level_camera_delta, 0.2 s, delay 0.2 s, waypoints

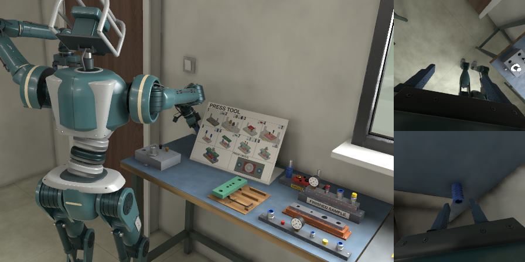R 54 732 1877, 52 86 -1, 0 1 100, 45. L -584 437 1746, 0 100 0, 98 0 -18, 110. Base. Camera 1597, 2 36 93, 100 -5 0

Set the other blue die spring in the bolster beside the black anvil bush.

R500519500 L500500500 B500500500
